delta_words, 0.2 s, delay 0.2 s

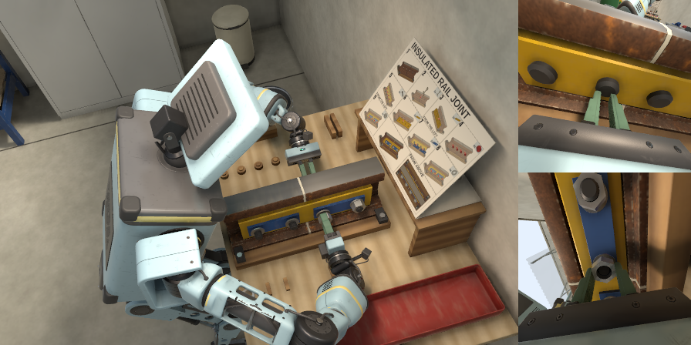R 58 1214 717, -23 0 97, 7 100 2, 35. L 27 1219 870, 21 43 -88, -97 -1 -24, 16. Base. Camera 1316, -9 79 60, 99 12 0

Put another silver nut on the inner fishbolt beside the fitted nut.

R left 1 up 3 away 3 tipnear 3 tipleft 13 open 14 L near 5 tipaway 0 B500500500
